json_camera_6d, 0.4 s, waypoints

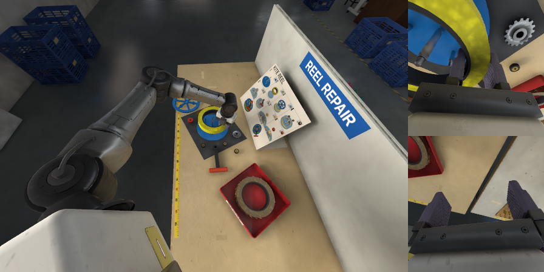R 398 353 237, 0 49 87, 61 69 -39, 94. L 117 -66 781, 0 50 87, 85 46 -26, 32. Head 52 60. Camera 741, 0 -49 -87
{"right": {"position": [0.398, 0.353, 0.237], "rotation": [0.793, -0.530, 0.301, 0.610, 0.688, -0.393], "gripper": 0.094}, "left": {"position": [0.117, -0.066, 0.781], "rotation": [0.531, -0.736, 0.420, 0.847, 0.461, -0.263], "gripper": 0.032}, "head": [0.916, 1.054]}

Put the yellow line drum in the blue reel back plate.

{"right": {"position": [0.398, 0.353, 0.237], "rotation": [0.792, -0.531, 0.301, 0.610, 0.688, -0.392], "gripper": 0.094}, "left": {"position": [0.117, -0.064, 0.785], "rotation": [0.530, -0.738, 0.418, 0.848, 0.463, -0.259], "gripper": 0.000}, "head": [0.913, 1.053]}
